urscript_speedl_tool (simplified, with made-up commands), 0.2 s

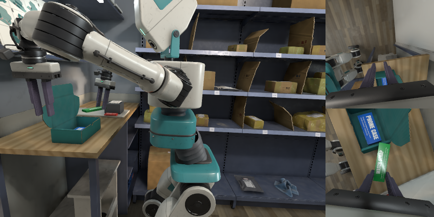R -369 237 1064, -16 98 -12, -86 -8 51, 41. L -399 159 594, 1 99 12, -100 0 4, 30. Base. Camera 339, 1 21 98, 100 -4 0

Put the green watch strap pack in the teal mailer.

right: speedl(in_tool([0.237, -0.103, 0.011, 0.13, 0.05, -0.83]), a=5)
right: rq_move(182)
left: speedl(in_tool([0.000, 0.000, 0.000, 0.00, 0.00, 0.00]), a=5)
left: rq_move(196)
set_base([0.000, 0.000, 0.00])
